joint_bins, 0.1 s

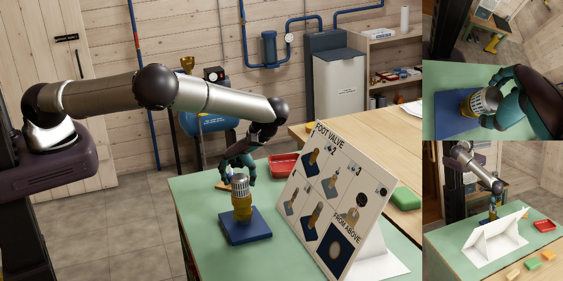R joints 50 81 56 66 144 -88 48, 487 -150 158, 0 0 -100, -67 75 0, 58, tips 15 10 124, 24 83 126, 6 83 125, -10 40 67, -21 39 60. Torso joints 897. Camera -14 -1262 805, 33 86 -39, 91 -40 -12

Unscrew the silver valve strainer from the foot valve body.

128 128 128 128 128 128 128 150 128 130 128 128 126 128 128 126 128 128 128 128 128 128 128 128
